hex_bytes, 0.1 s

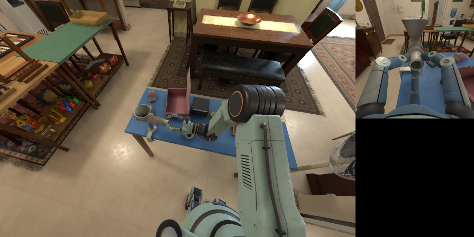R -62 593 331, -97 1 24, 21 50 84, 25, tips 0 -17 146, 19 11 146, -18 11 146. Base. Camera 1509, 0 85 52, 100 0 0

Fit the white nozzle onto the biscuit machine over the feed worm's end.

7FD7FD83B800800800EE2800800800800800800800800800800800800
